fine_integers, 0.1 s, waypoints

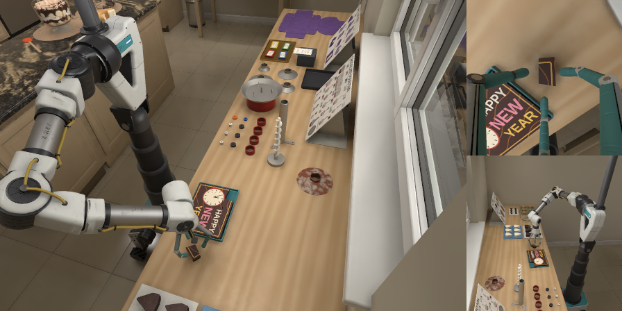R 369 -356 39, 0 0 -100, -96 -28 0, 62, tips 0 -37 199, 32 19 200, -33 19 200. Base. Camera 703 -763 1002, -25 65 -72, 95 31 -5
36863,-35649,3867,25129,-18833,0,6220,0,-3747,19931,3239,1870,19973,-3253,1892,19962,0,0,0

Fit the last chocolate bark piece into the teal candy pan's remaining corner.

36849,-36395,3769,25360,-18557,-31,6226,0,-3698,19935,3232,1924,19979,-3274,1889,19966,-2,39,-1
